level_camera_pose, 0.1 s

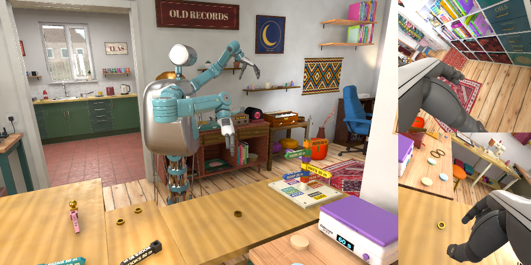R 126 332 923, 13 99 -1, -10 0 -100, 29, tips 15 17 124, 15 77 125, 6 43 74. L 328 64 1590, 0 100 0, -99 0 11, 96, tips 15 12 123, 21 -106 124, 4 -106 125. Base. Camera 559, -1 26 97, 100 3 0
R531583481513599499490500400029t500500500i500500500m500500500 L582516647500600500401500511096t500500500i500500500m500500500 B500500500

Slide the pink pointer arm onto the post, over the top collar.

R516587477502600500477500403029
